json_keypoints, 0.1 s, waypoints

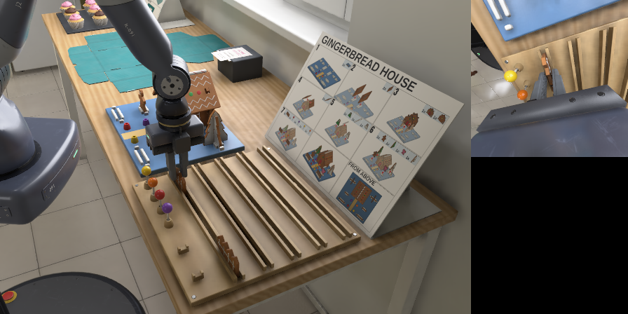R 398 87 37, 0 0 -100, 86 52 0, 14. Base. Camera 578 -691 620, -6 82 -57, 100 8 1
{"arm": {"points": [399.0, 87.2, 157.4, 383.8, 78.3, 37.5, 413.1, 95.9, 37.3]}, "base": [0.0, 0.0, 0.000]}

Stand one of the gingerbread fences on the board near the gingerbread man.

{"arm": {"points": [398.5, 87.0, 151.4, 384.4, 78.7, 31.4, 412.5, 95.6, 31.4]}, "base": [-0.4, 0.1, 0.000]}
